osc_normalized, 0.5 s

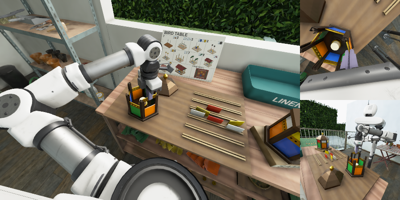R 611 84 178, 0 0 -100, -76 -65 0, 2. Base. Camera 247 14 577, 65 12 -75, 18 -98 0

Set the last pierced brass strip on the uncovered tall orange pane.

[0.000, 0.002, -0.306, 0.000, 0.000, 0.000, 0.63, 0.000, 0.000, 0.000]
